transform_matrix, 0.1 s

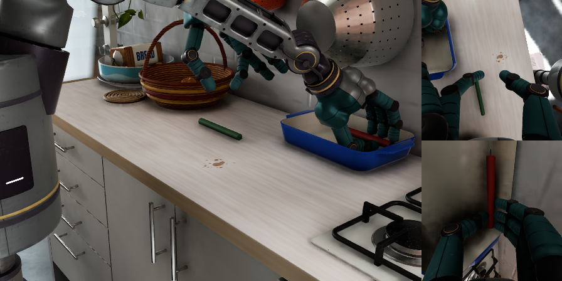R 446 863 47, 14 71 -69, 6 69 72, 14, tips 0 -23 231, 37 20 234, 0 20 234, -37 19 234. L 174 576 185, 43 -15 -89, -21 -98 6, 41, tips 0 36 232, 37 -164 207, 0 -33 235, -37 -164 207. Camera 1170 -221 501, -74 57 -35, 61 79 0
right matrix: -0.988 0.064 0.143 0.446 0.147 0.690 0.708 0.863 -0.053 0.721 -0.691 0.047; gripper: 0.014; thumb: 0.000 -0.023 0.231; index: 0.037 0.020 0.234; middle: 0.000 0.020 0.234; ring: -0.037 0.019 0.234
left matrix: 0.878 -0.207 0.431 0.174 -0.158 -0.977 -0.145 0.576 0.451 0.059 -0.891 0.185; gripper: 0.041; thumb: 0.000 0.036 0.232; index: 0.037 -0.164 0.207; middle: 0.000 -0.033 0.235; ring: -0.037 -0.164 0.207

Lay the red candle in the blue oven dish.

right matrix: -0.976 0.075 0.203 0.445 0.195 0.715 0.671 0.858 -0.095 0.695 -0.713 0.043; gripper: 0.000; thumb: 0.000 -0.006 0.223; index: 0.037 0.011 0.231; middle: 0.000 0.011 0.231; ring: -0.037 0.011 0.231
left matrix: 0.878 -0.206 0.433 0.173 -0.158 -0.977 -0.146 0.576 0.453 0.060 -0.890 0.185; middle: 0.000 -0.032 0.235
